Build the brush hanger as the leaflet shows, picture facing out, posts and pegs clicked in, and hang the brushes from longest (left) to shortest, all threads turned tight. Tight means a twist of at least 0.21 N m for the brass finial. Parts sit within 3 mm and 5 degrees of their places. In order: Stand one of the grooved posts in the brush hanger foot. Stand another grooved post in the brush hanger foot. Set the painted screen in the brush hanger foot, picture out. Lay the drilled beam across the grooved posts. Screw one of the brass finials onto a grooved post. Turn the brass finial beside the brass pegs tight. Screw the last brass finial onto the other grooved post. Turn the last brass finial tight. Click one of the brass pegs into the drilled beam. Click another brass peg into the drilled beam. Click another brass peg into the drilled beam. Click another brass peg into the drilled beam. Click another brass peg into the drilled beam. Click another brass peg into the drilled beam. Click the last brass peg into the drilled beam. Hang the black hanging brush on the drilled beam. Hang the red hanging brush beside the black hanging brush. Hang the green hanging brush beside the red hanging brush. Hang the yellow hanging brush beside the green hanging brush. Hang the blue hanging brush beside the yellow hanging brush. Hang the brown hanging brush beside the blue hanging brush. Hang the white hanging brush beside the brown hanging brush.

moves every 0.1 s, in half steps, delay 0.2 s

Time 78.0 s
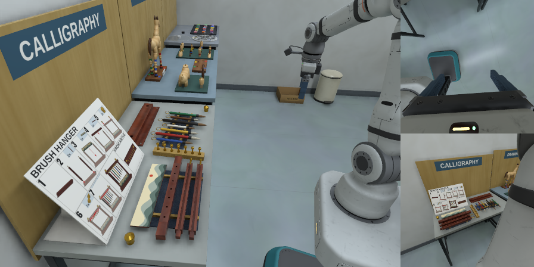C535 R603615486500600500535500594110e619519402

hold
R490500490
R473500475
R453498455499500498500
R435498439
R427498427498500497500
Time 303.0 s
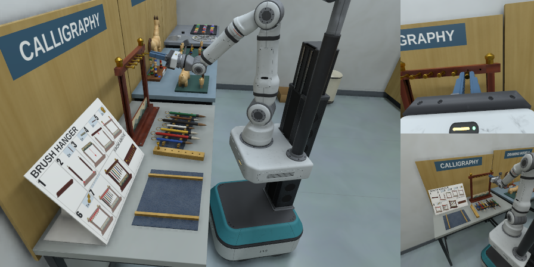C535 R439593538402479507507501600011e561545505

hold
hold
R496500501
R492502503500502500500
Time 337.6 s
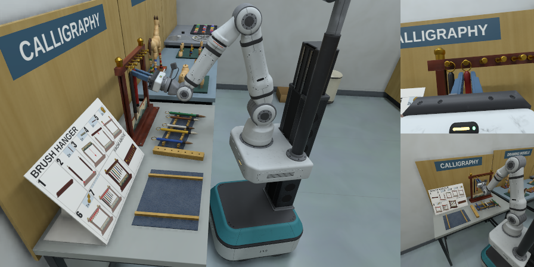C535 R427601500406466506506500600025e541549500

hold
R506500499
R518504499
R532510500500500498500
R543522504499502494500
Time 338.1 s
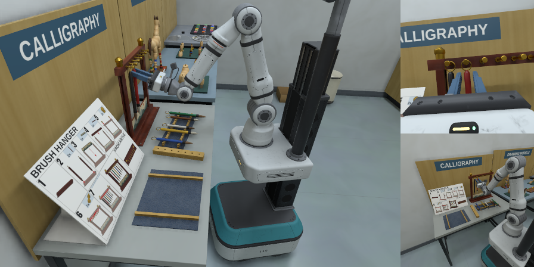C535 R429602500406466506506500600026e542549500

R542532510498502486500
R533542518498504474500
R519546524497504466500
R512550529497506462500
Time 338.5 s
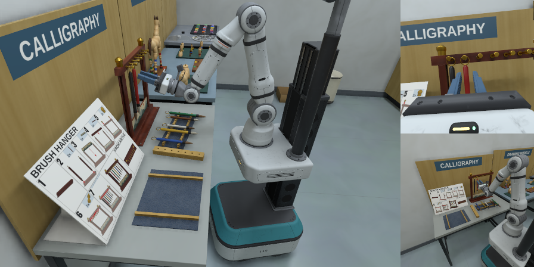C535 R436608502403475508508500600026e548547500

R507554533497506462500
R507556533497506462500
R509556535497506462500
R511556535496506460500
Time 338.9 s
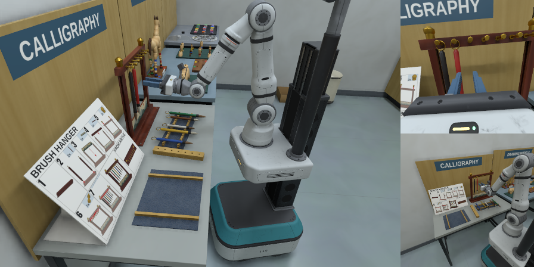C535 R438618508401501512512500599026e555546501

R513556537496506460500
R513556537494506460500
R515556536495506462500
R519556536497506462500
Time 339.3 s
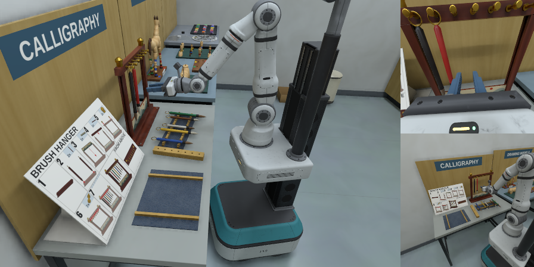C535 R441630515405527515515499599026e559545502

R521556537496506460500
R521556537494506460500
R523554537494504460500
R527554537494504460500
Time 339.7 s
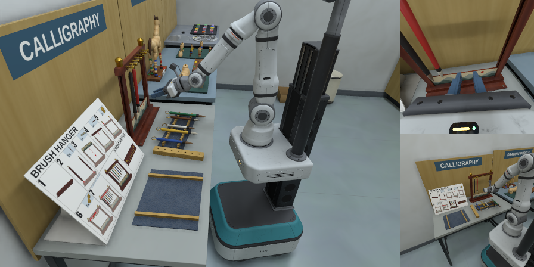C535 R444639522415549517518497598026e559545503

R529552536493502463500
R530552538493502463500
R530552540492502461500
R532552540491502461500
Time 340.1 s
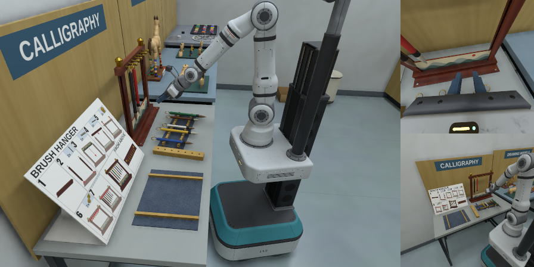C535 R450652530433573516520496598026e556545505

R534552542489500463500
R536550541489500463500
R534542538489498467500
R528534530490500473500
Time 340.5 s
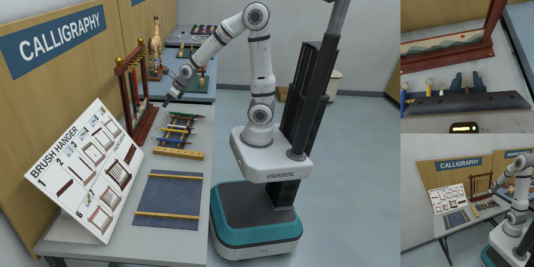C535 R457662538455588510519498598026e548547509

R521522519493500481500
hold
R502502502
hold
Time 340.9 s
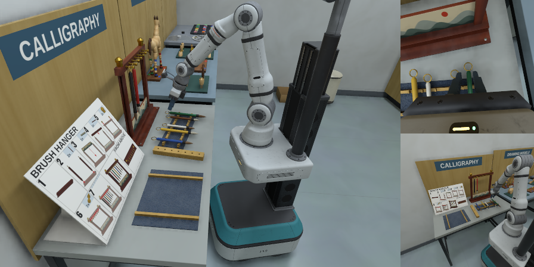C535 R461667542467594506518500598026e544549513

hold
R498510500
R498522500
R498532500
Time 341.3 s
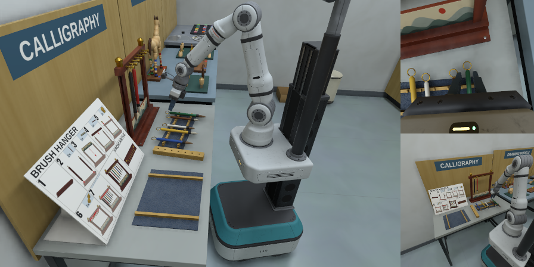C535 R461668542468594506518500598026e543549513

R500534500
R500530500
R502524502
R500512502
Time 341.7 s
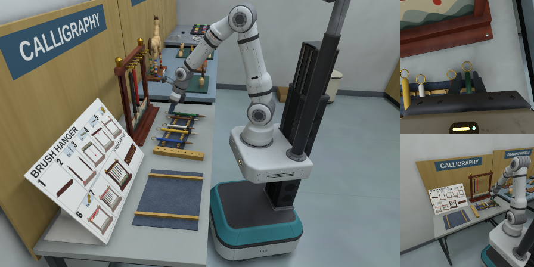C535 R461674542468594506518500598026e538550515

hold
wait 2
R500500500500500500474
hold
hold
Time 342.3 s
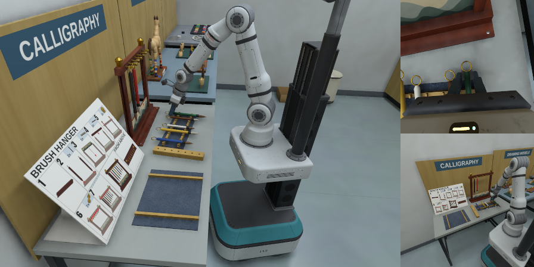C535 R461676542468594506518500598026e537551515

hold
hold
hold
R500496500
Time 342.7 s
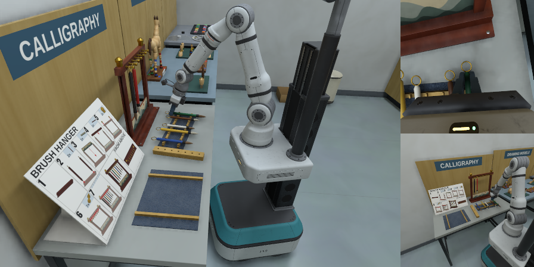C535 R461676542468594506518500598012e537551515

R500484498
R498468498500500502500
R493448495503500508500
R485432492506502513500
R476426485509502523500
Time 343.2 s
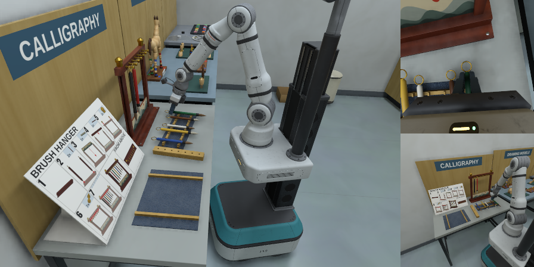C535 R460670542466594507519500598012e541549513

R467430480513502533500
R465434479513502539500
R465434479511502539500
R467436478511502539500
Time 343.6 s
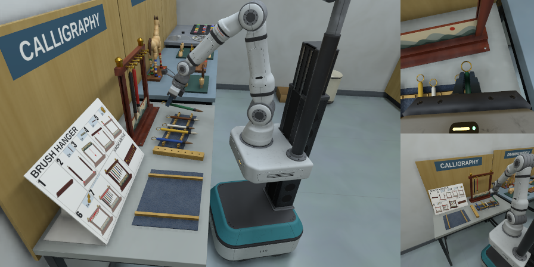C535 R455658539451586513520496598012e552546508

R469440478511500539500
R471440478510500541500
R473440478508498541500
R474442475506498542500
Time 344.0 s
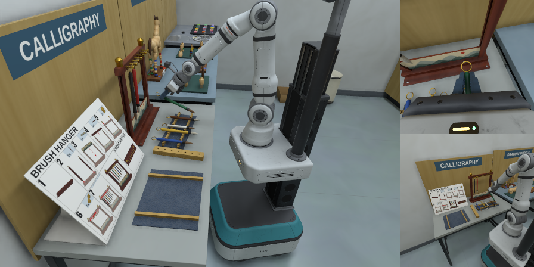C535 R449645535430569520522495597012e559545504

R477444477508498539500
R481446478508498539500
R483444478506496540500
R485446478504494542500
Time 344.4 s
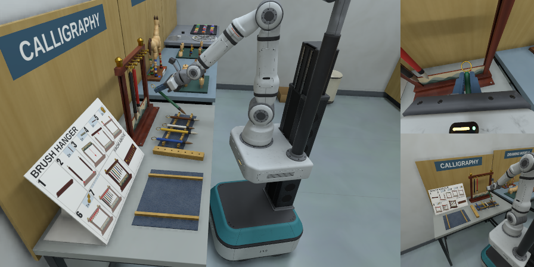C535 R443632530412542522522496597012e563545503

R485446476506494542500
R488446473506494542500
R492444473506494540500
R496442470504492540500
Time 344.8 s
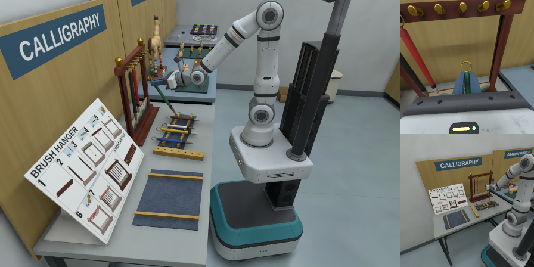C535 R441623526404519520520499598012e561545503

R497442466504490540500
R500442460506490540500
R502440453506490540500
R495444452505490536500
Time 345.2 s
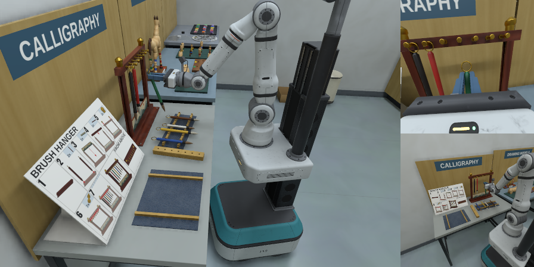C535 R440611519401491514514501599012e557545503

R486452458504490530500
R478466471503494522500
R474482485502496512500
R481494495
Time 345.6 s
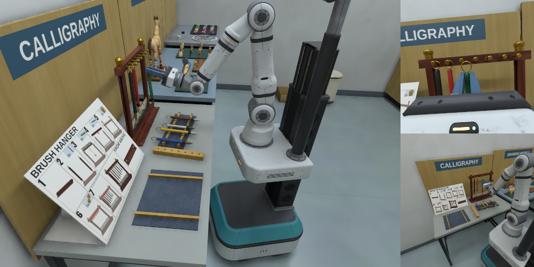C535 R439601510405469507508500600012e551546503

R492498501
hold
hold
hold
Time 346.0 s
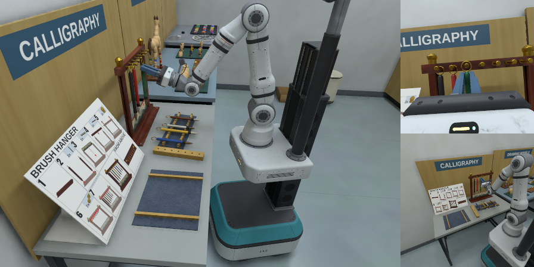C535 R436599509406466506507500600012e549547503

R490500499
R478500501
R466502503
R464504503
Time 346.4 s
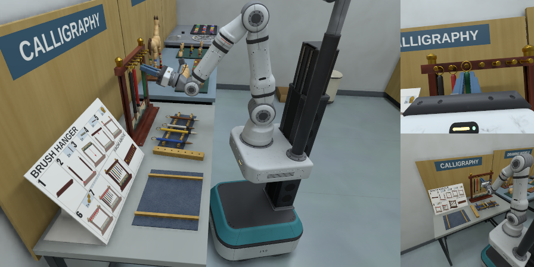C535 R434599509406466506507500600012e547547503

R474508502
R486510500
R496506501
hold
